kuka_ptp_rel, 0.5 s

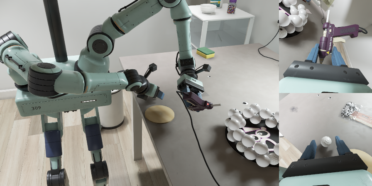R joints -23 88 52 92 123 -30 -42, 41 376 33, -52 56 -65, 73 68 0, 64. L joints 76 27 4 121 89 74 43, 245 465 93, 93 -23 -29, -6 -86 50, 43. Torso joints 288. Camera 953 92 635, -82 20 -53, 23 97 0

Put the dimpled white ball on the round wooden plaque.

R: PTP_REL {A1 -0.64, A2 1.18, A3 -0.31, A4 -1.15, A5 -0.41, A6 0.28, A7 -0.14}
L: GRIP(33.3)
